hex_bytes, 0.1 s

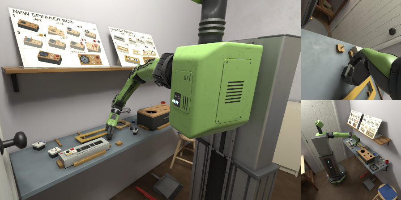R -250 477 918, -31 95 0, 1 0 -100, 39, tips 15 21 124, 24 75 125, 7 75 125, -10 41 57. Base. Camera 1271, 1 25 97, 100 -3 0

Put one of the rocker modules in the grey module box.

7D480B784800800800BE98017E380C80380E801800800800800800800800800800
